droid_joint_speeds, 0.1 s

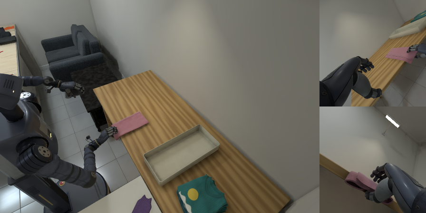R joints 25 11 -88 81 -83 -81 111, 487 46 807, 92 7 -38, 37 3 93, 42, tips 15 16 125, 21 76 126, 4 69 125, -12 70 122, -28 72 109. L joints 78 124 -91 138 116 -18 -33, 357 364 1023, 38 -18 -91, -82 38 -42, 68, tips 15 -6 124, 21 -88 125, 4 -88 125, -12 -88 122, -27 -87 110. Torso joints 690. Base. Camera 327 -858 1896, 39 61 -69, 84 -54 0

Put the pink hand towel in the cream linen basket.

[0.00, 0.01, 0.01, 0.03, 0.01, 0.00, -0.02, 0.67, 0.000, 0.020, 0.000, 0.000, -0.022, 0.000, 0.000, -0.016, 0.000, 0.000, -0.016, 0.000, 0.000, -0.017, 0.000, 0.00, 0.00, 0.00, 0.00, 0.00, 0.00, 0.00, 0.30, 0.000, 0.000, 0.000, 0.000, 0.000, 0.000, 0.000, 0.000, 0.000, 0.000, 0.000, 0.000, 0.000, 0.000, 0.000, 0.000, 0.000, 0.000, 0.00]
